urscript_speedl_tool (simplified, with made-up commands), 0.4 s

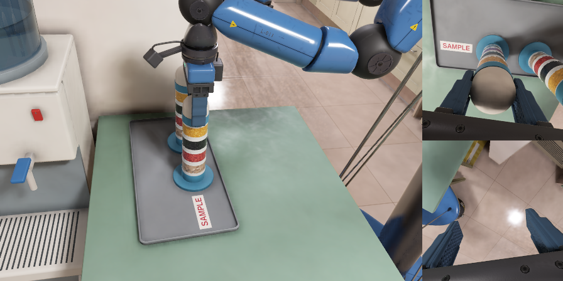R 134 418 1057, -9 100 -2, -82 -6 57, 94. L -6 427 616, 0 100 0, -16 0 99, 56. Base. Camera 625, 4 63 77, 100 -6 0

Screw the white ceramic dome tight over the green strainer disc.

right: speedl(in_tool([0.000, 0.000, 0.000, 0.00, 0.00, 0.00]), a=5)
right: rq_move(0)
left: speedl(in_tool([0.000, 0.000, 0.000, 0.00, 0.00, 0.00]), a=5)
left: rq_move(71)
set_base([0.000, 0.000, 0.000])
